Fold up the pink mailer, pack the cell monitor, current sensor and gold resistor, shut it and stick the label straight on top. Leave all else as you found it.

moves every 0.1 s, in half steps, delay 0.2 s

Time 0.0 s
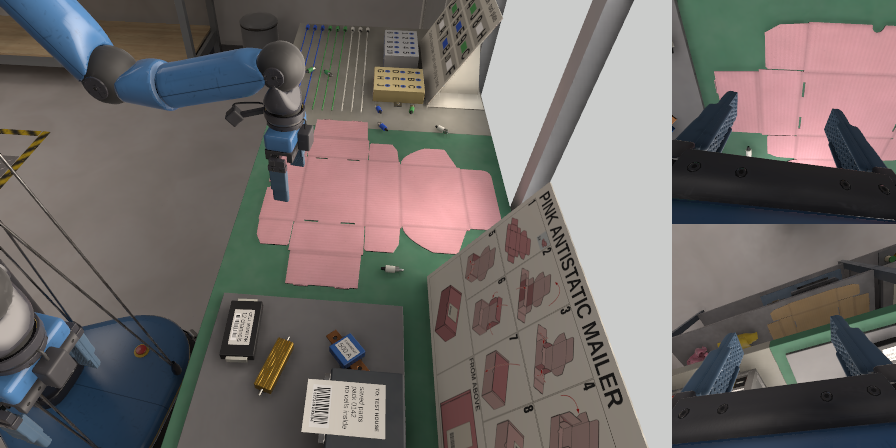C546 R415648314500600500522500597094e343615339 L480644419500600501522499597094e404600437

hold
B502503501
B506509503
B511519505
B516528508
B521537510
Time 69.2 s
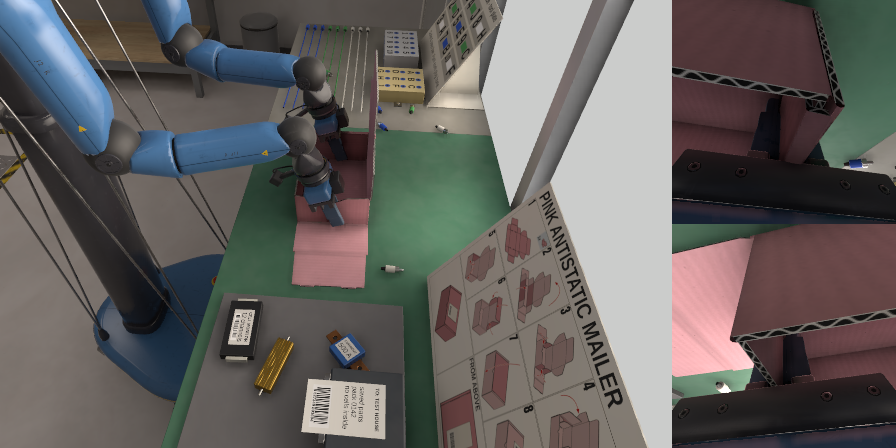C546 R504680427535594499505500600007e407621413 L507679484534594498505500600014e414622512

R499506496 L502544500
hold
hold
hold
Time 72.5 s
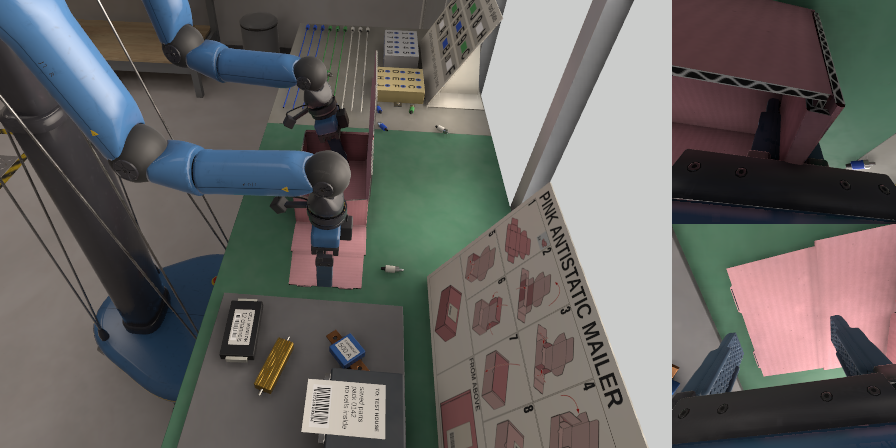C546 R498676395500600504506496600094e420618405 L507679484533594498506500600014e413622513

R500528500
R502524502
R503516508
R504506513
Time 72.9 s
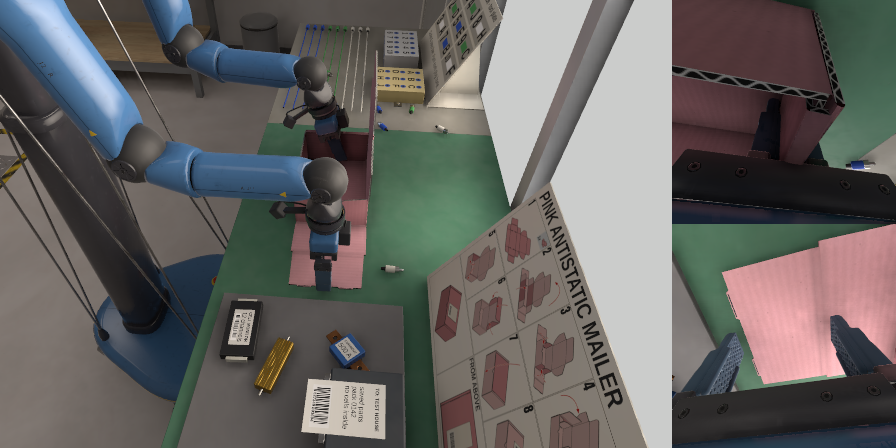C546 R498680394501600504506496600094e420618405 L507679484533595498506500600014e413622513

R503504516
R502504514
R504502511
R502500512
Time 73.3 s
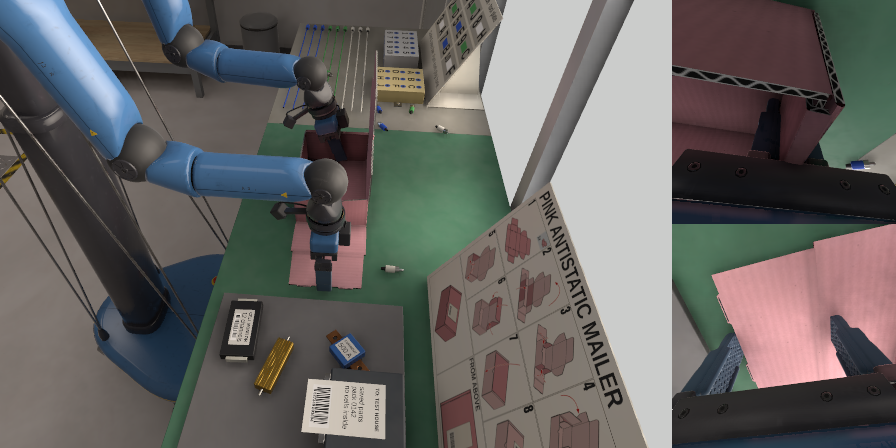C546 R498681396501600503507497600094e419618406 L507679484533595498506500600014e413622513

R502494514
R502488514
R503484516
R503478518
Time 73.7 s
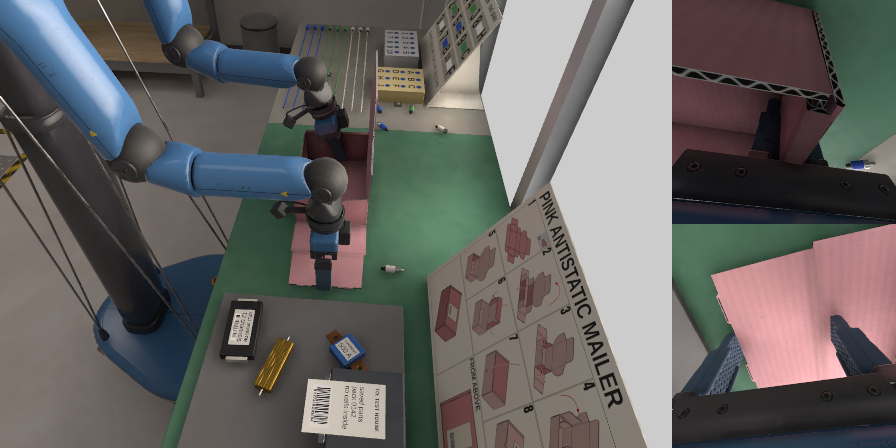C546 R498680396501600503507497600094e419618406 L507679484533595498506500600014e413622513

R504470522508500501500
R505466526510500500500
R504464532516500499500
R504462536522498500500
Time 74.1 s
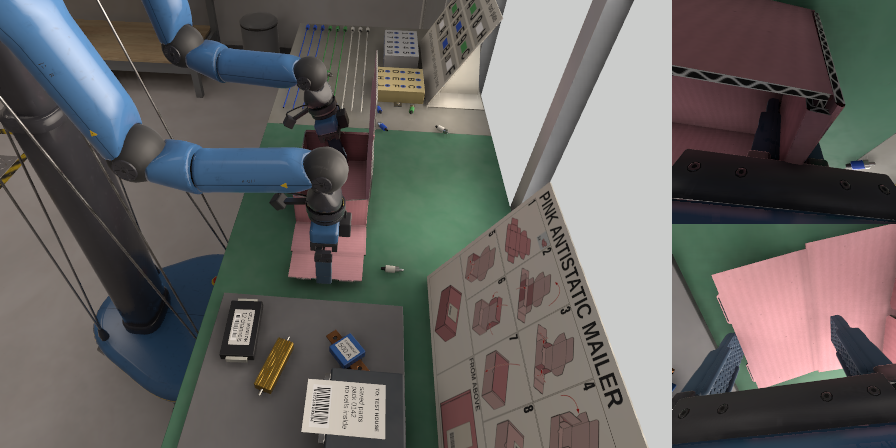C546 R498674397501600504507496600094e419618406 L507679484533595498506500600014e413622513

R505464540524498500500
R505468542524500500500
R506474532530500499500
R506482521534500498500
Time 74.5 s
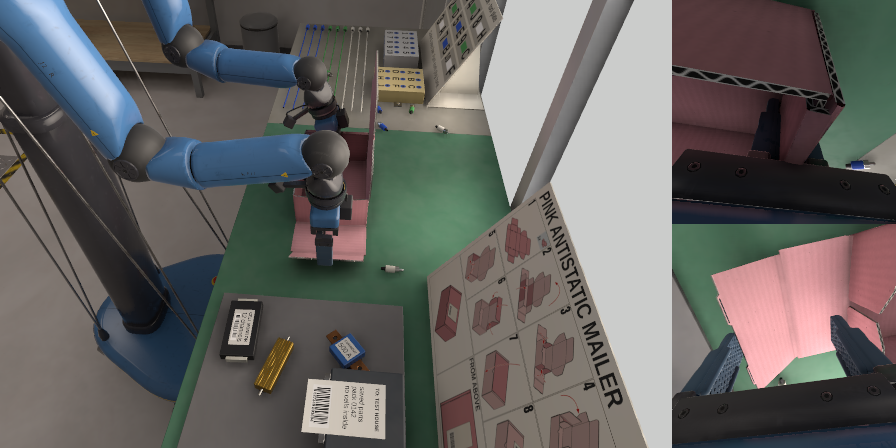C546 R499665404501599516506484598094e420618406 L507679484533595498506500600014e413622513

R504490509522500500500
R503498504508500501500
hold
hold
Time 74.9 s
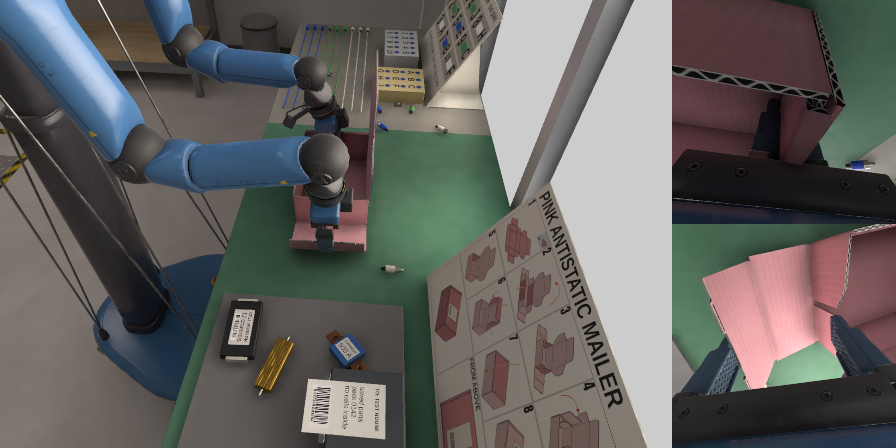C546 R499662407502594534506466594094e421618404 L507679484533595498506500600014e413622513

R505506505508500497500
R505512507517500493500
R506516509519500493500
R506516511519498491500
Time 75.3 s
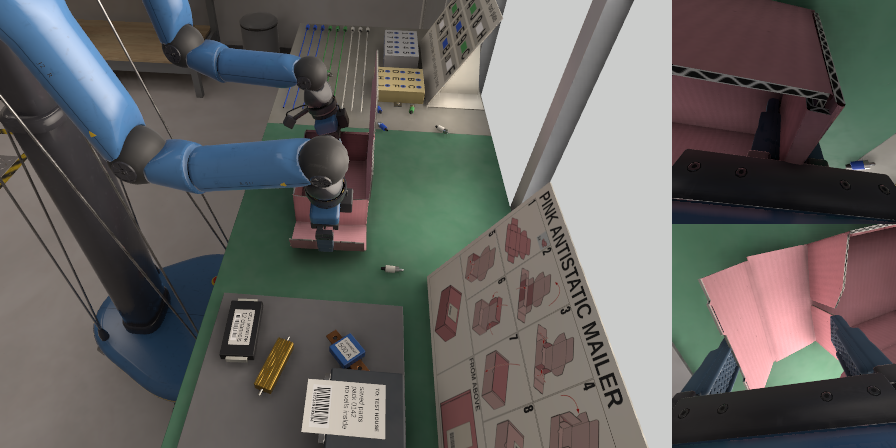C546 R499662408504593538505462592094e420618403 L507679484533595498506500600014e413622513

R507516515524498488500
R505514519530498487500
R504490522530498488500
R503462526527496489500
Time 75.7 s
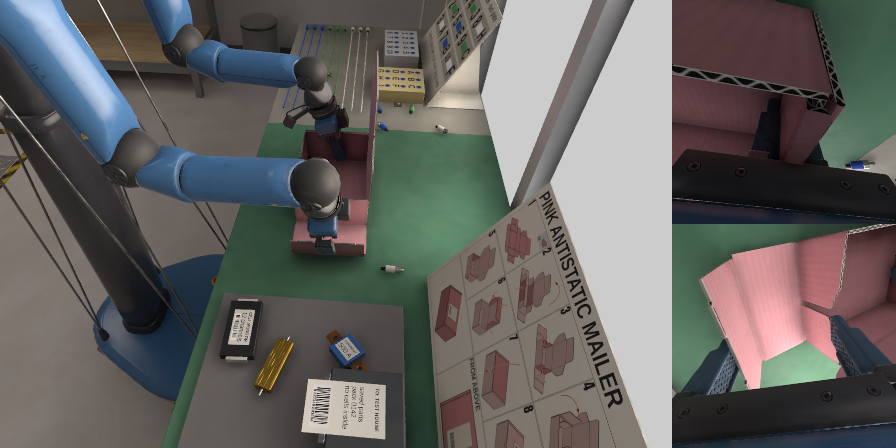C546 R499665410510585552501447585094e417619402 L507679484532595498506500600014e414622513

R504448534517498493500
R507446537
R505446517500500500500
R503448495496500501500
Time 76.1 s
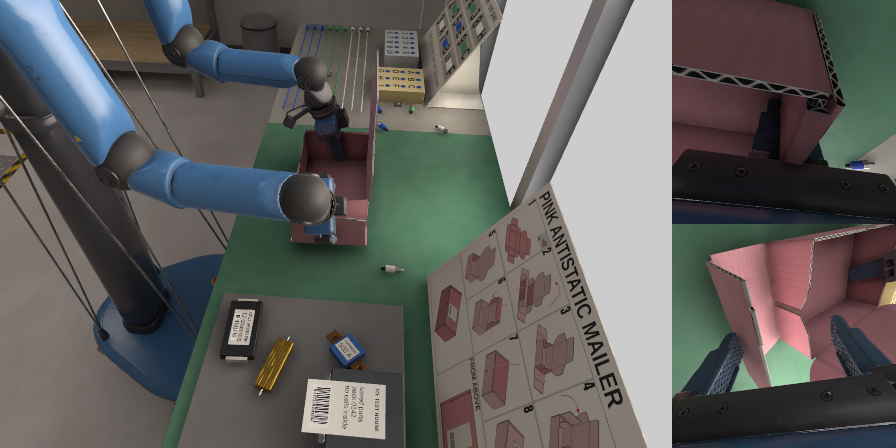C546 R500656416515575565496435576094e416619402 L507679484532595498506500600014e414622513

R505462505496500503500
R507482527497500505500
R507498541497500505500
R506510544497500505500
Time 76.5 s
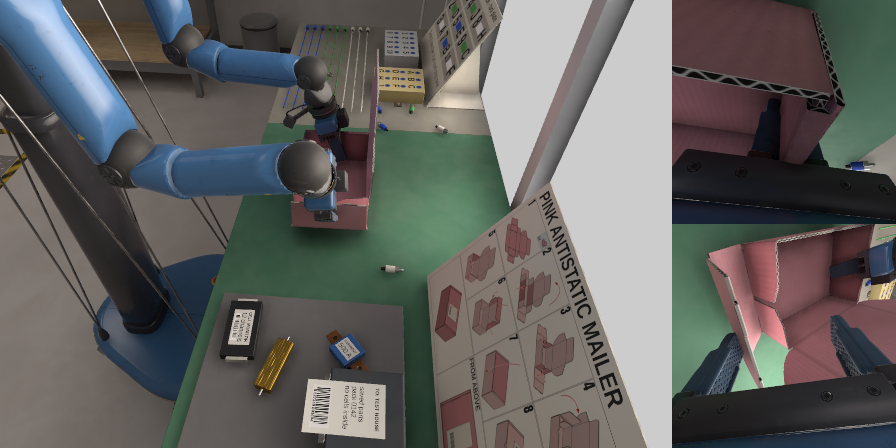C546 R500647418514577563497437578094e417619403 L507679484532595498506500600014e413622513

R506536533497500505500
R504562522497500505500
R504582513499500504500
R502592510501500504500
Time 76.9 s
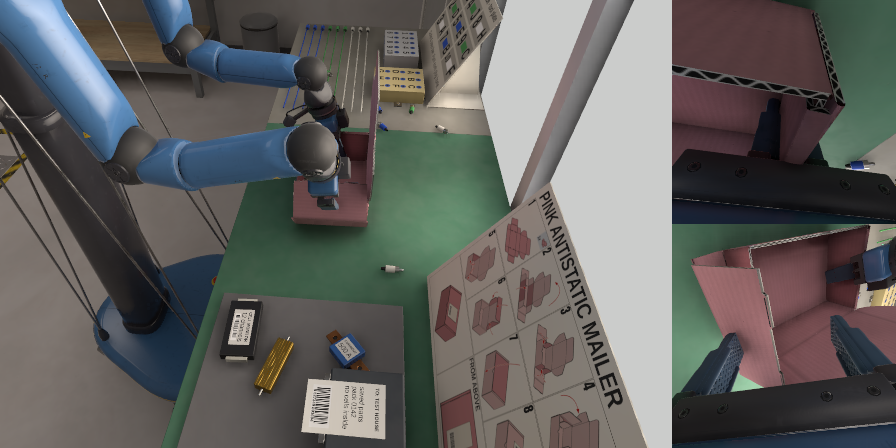C546 R500652426511579560499440580094e417619405 L507679484532595498506500600014e414622513

R499586516
R502564522504498499500
R506528511
R504502499
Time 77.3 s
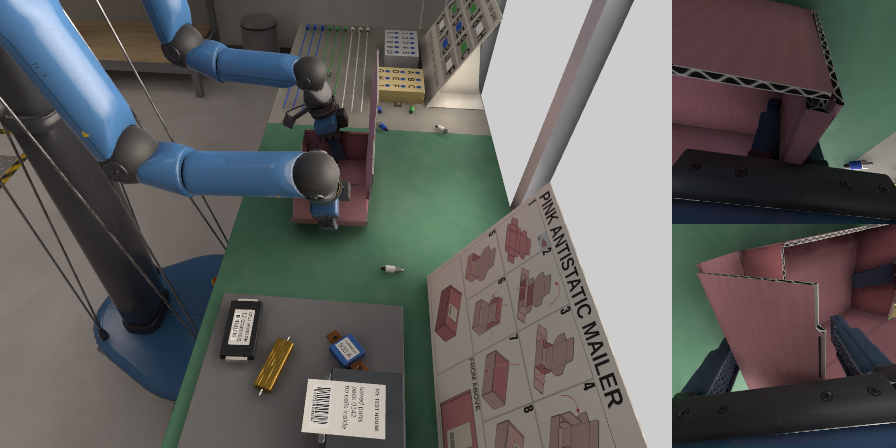C546 R500668428510580559500440580094e416619406 L507679484532595499506499600014e413622513

R502482487504500497500
R502468477503500495500
R502452455503500495500
R502450431505500495500
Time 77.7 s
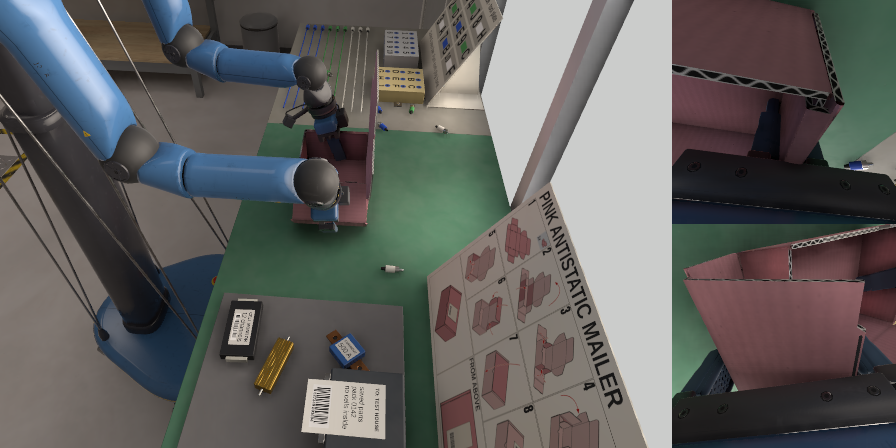C546 R500666427511579561498439579094e415620405 L507679484532595498506500600014e413622513

R502492422505500495500
R502536429504500497500
R502538457502500500500
hold
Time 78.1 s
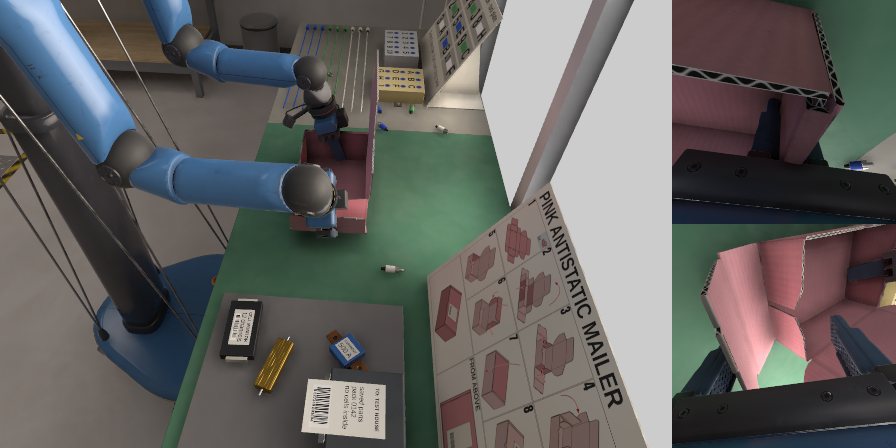C546 R499661412514576563496436577094e417619401 L507679484532595498506500600014e413622513

R504504499
hold
R505498493500500500464
R508476464497500496500
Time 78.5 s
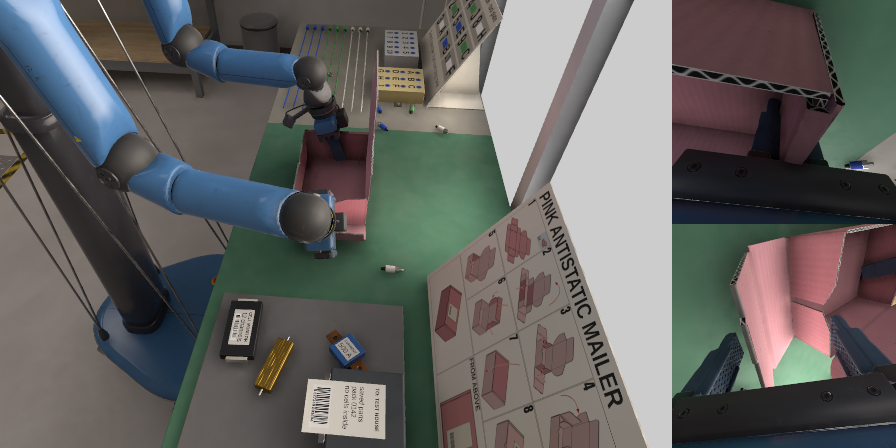C546 R499665409514576564496436577094e417619400 L507679484532595498506500600014e413622513

R508456433497500492500
R506456418497502492500
R505470416497502494500
R503492426497500496500
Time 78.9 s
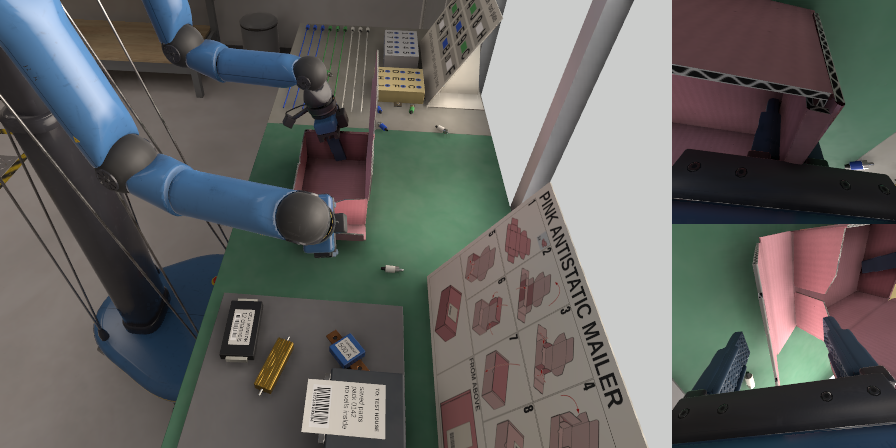C546 R500658399518576562493438578065e419618396 L507679484532595498506500600014e413622513

R502516443498500498500
R504540477
R506552513500500500500
R508536545502498500500
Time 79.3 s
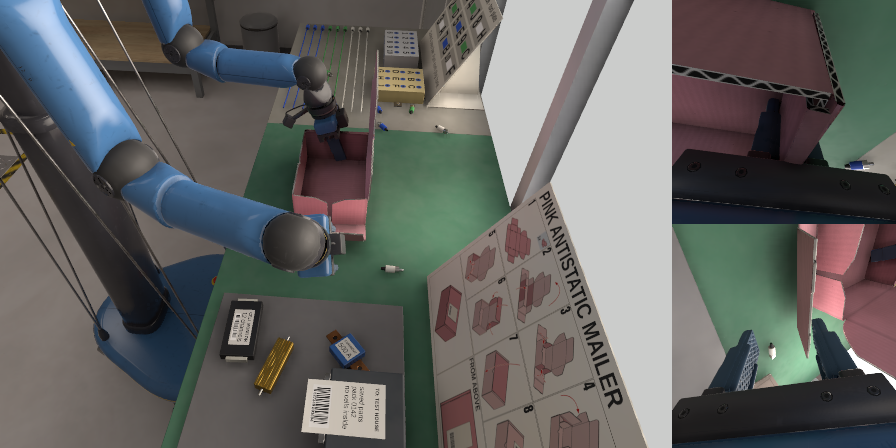C546 R500657384521576561492439579058e421616391 L507679484532595498507500600014e413622513

R508510566504498501500
R508482582504500501500
R510462592504500499500
R509464598
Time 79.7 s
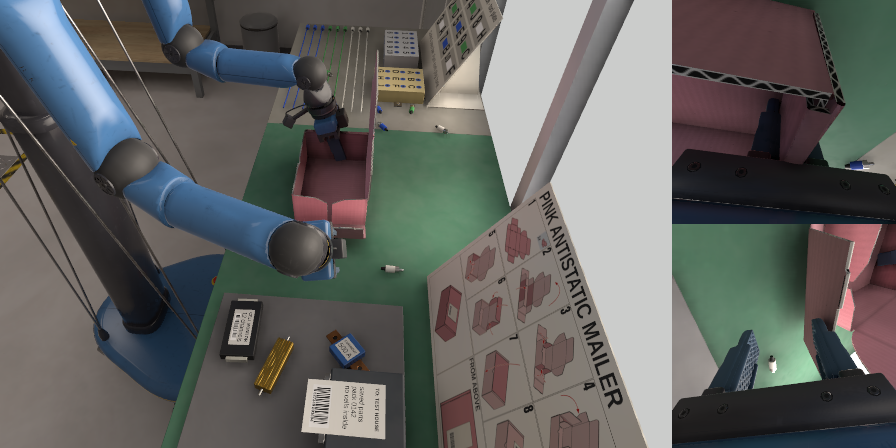C546 R501662395520575563492437577058e418618397 L507679484532595498507500600014e413622513

R510478600
R510494592
R508504580
R501506563500500500500
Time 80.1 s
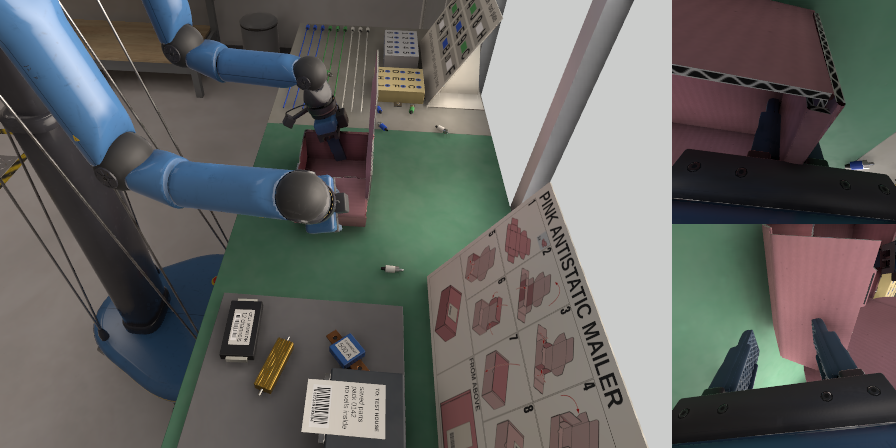C546 R502655417520574564491437577058e414620404 L507679484532595498507500600014e413622513

R494508548498500500500
R495506527
hold
hold
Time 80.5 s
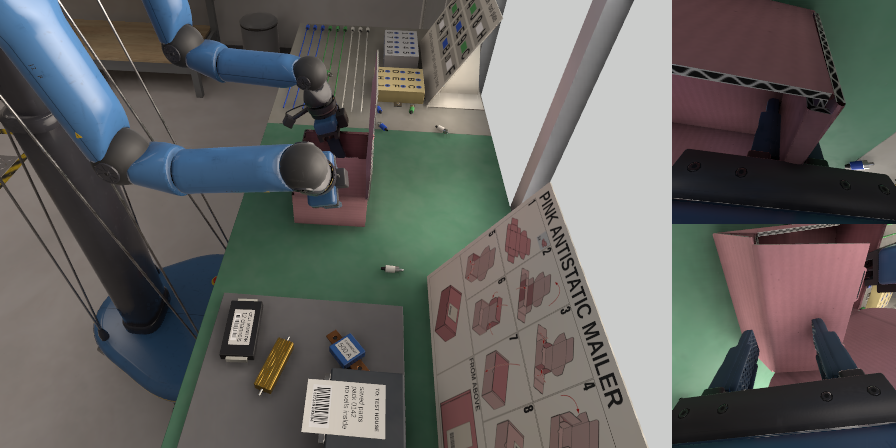C546 R501656430520575563491437577058e411621407 L507679484532595498507500600014e413622513

hold
hold
R505508503486504502500
R505512507470506503500
R507512507466506502500
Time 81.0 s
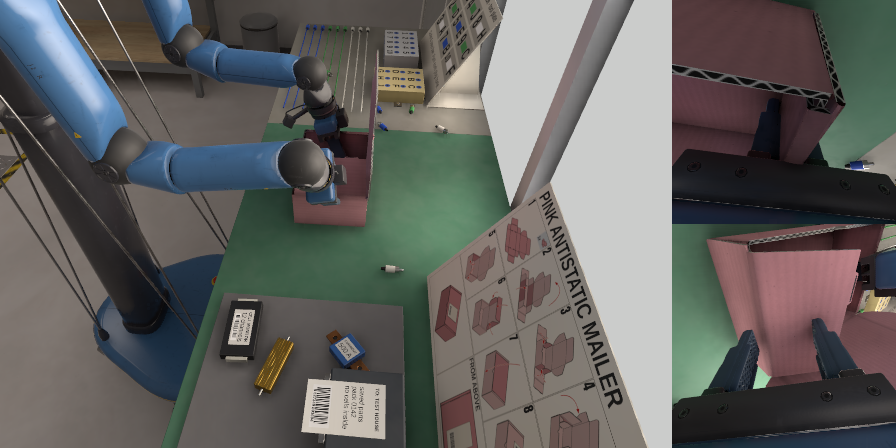C546 R501657430520576562492438578058e411621407 L507679484532595498507500600014e413622513

R507510507468508502500
R507510507468508502500
R507510505470506501500
R507510503472506503500
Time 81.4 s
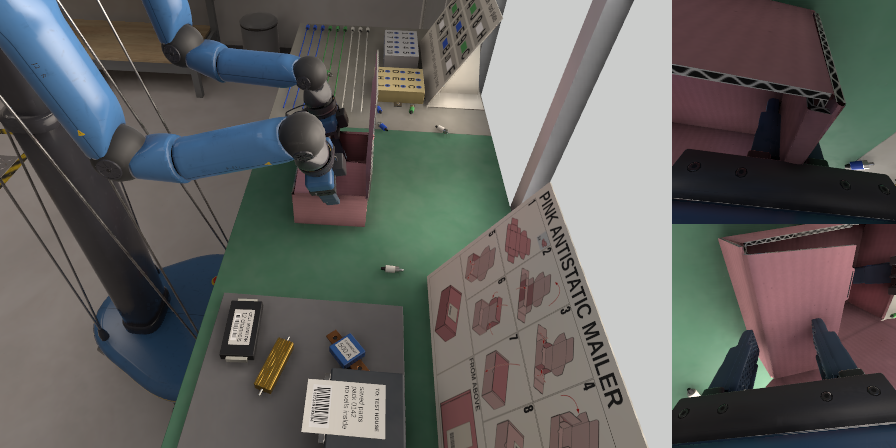C546 R501658432522589540497459591058e410621410 L507679484532595498507500600014e413622513

R507510503472506503500
R507514503474506503500
R505520503478504502500
R502520502480504502500
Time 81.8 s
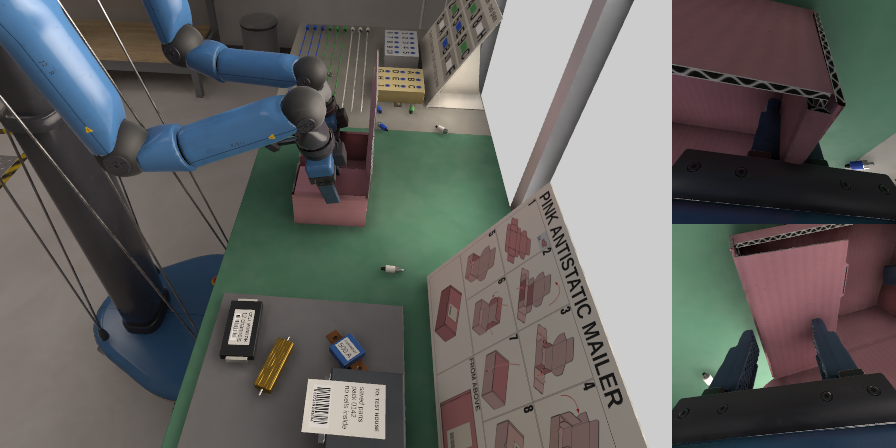C546 R502660432522596519502480598058e412621413 L507679484532595498507500600014e413622513

R502522500480504502500
R504528499484504501500
R505536495486504502500
R504540487492502503500
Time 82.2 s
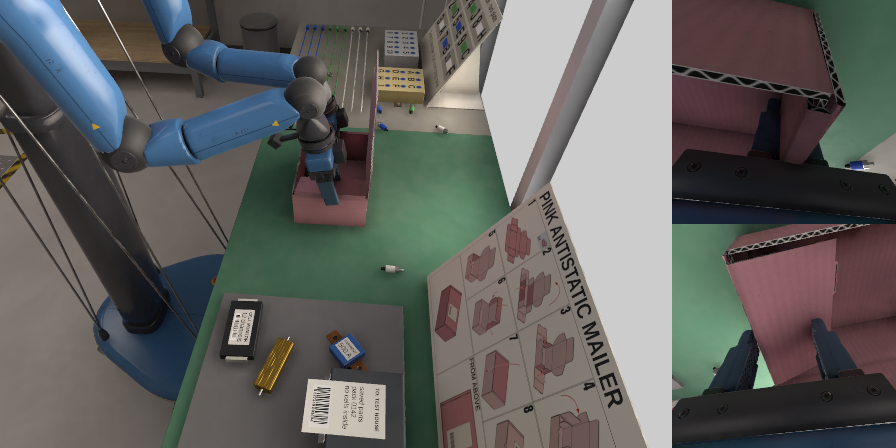C546 R501664433521598503505495600058e412620415 L507679484532595498507500600014e413622513

R502542479499500504500
R500542476501500506500
R498540478499500508500
R499534484499500508500
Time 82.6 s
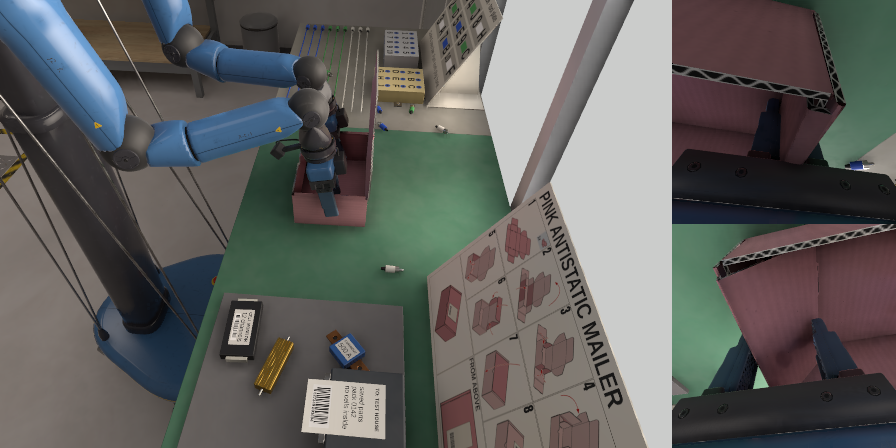C546 R501672430519598499507500600058e413620414 L507679484532595498507500600014e413622513

R502526489499500506500
hold
hold
R502506498
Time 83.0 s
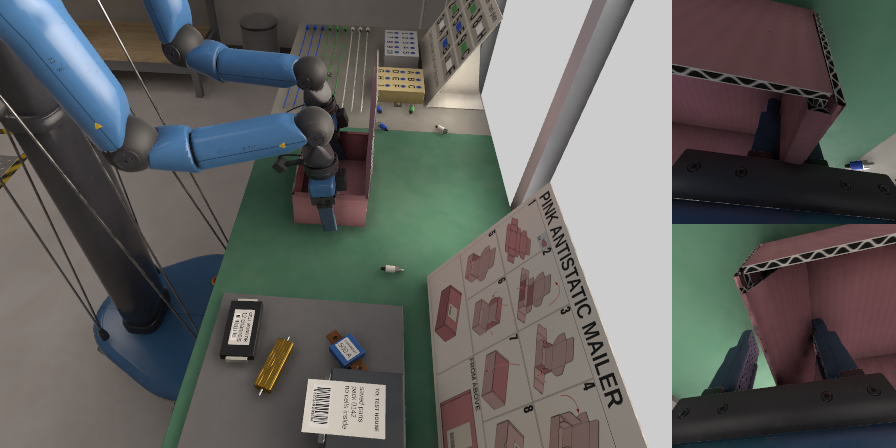C546 R501678427514599499507500600058e414620414 L507679484532595498507500600014e413622513

hold
R502504498500500502460
R504504497500500502460
R504504497498500500460
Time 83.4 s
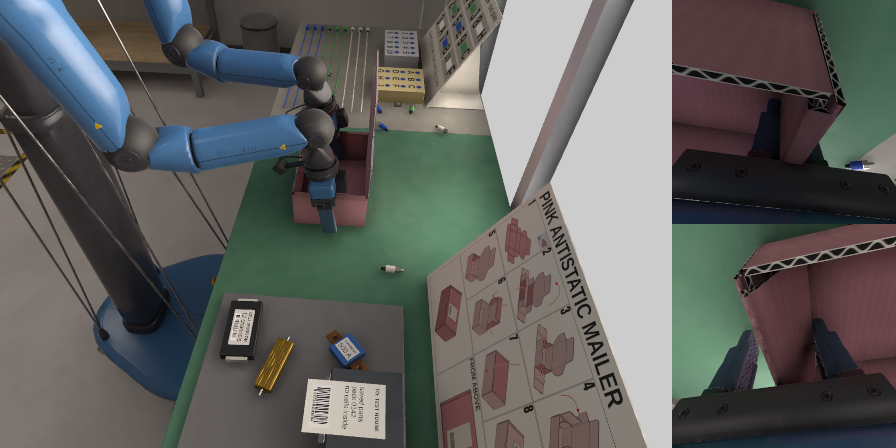C546 R501679427514599499507500600058e414620414 L507679484532595498507500600014e413622513

hold
R504502497498500500460
hold
hold
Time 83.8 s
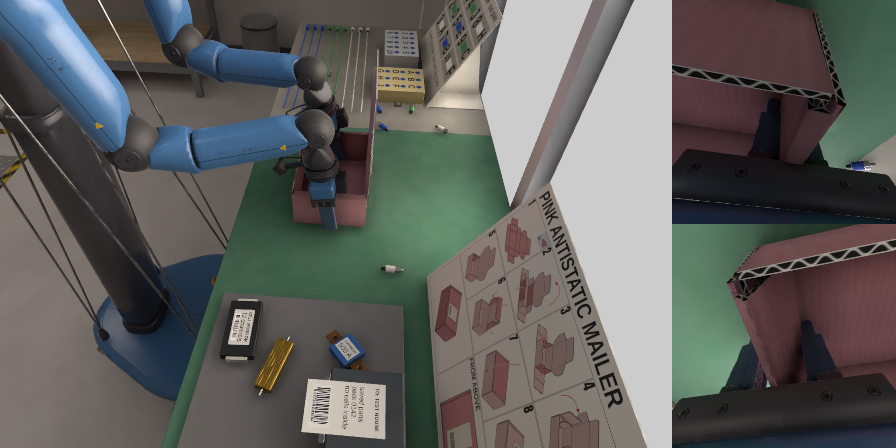C546 R500679427514599499506500600022e414620414 L507679484532595497507501600014e413622513

hold
R503498495500500500500
hold
R505498495500500498493
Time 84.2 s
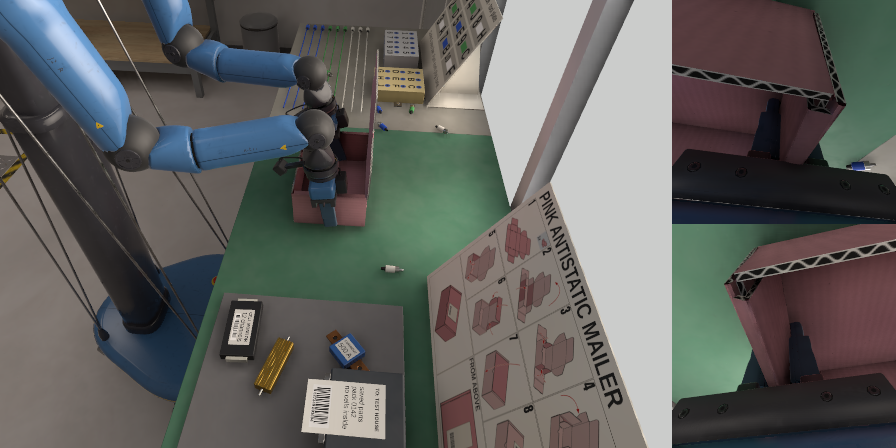C546 R500679427514599499507500600016e414620414 L507679484532595497507501600014e413622513

R508496497500500488500
R512492498500498478500
R514492500499498472500
R514496500499500470500
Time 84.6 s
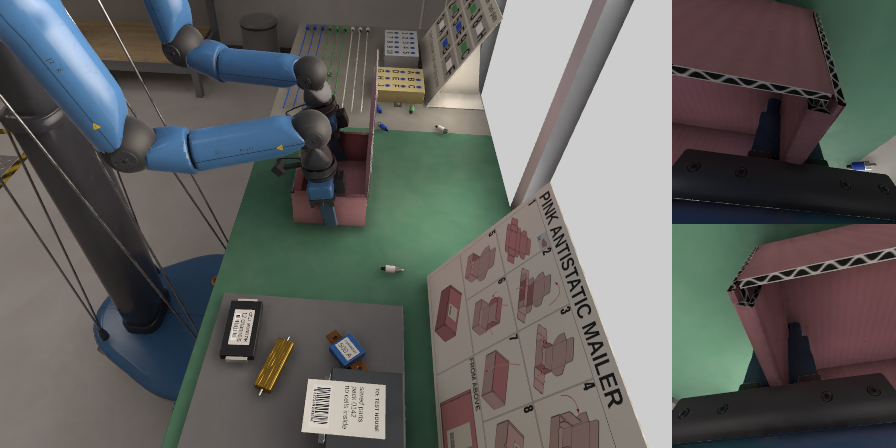C546 R501679427520598498507500600014e411621414 L507679484532595497507501600014e413622513

R510502500500500478504
R508510501
R506516501498498490505
R506522501
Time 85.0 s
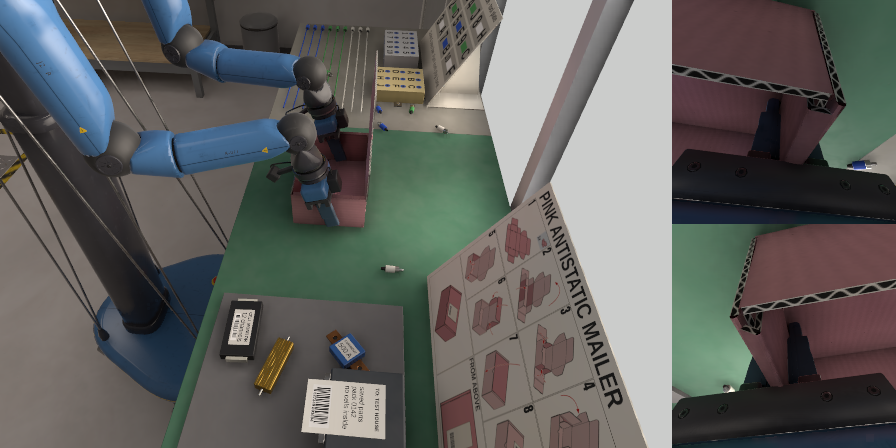C546 R502679426531595498507500600013e406622413 L507679484532595498507500600014e413622513

R504530501
R504538501
R502542502
R502544502
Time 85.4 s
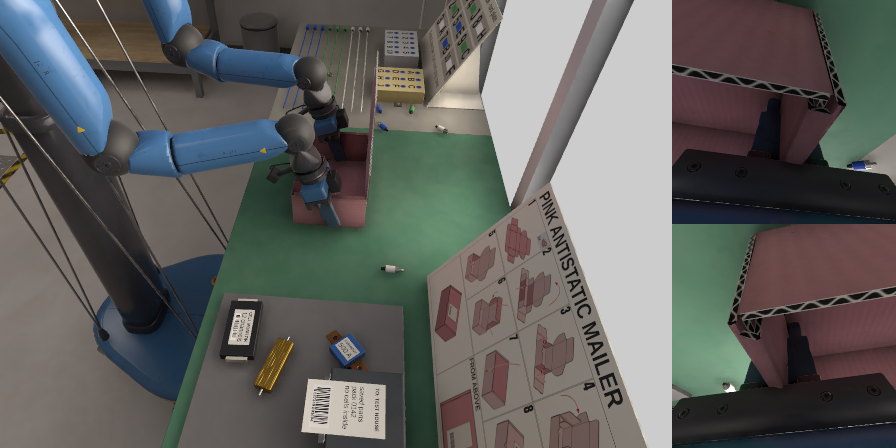C546 R502679426533594497507500600014e406622413 L507679484532595498507500600014e414622512

R502544502
hold
hold
hold
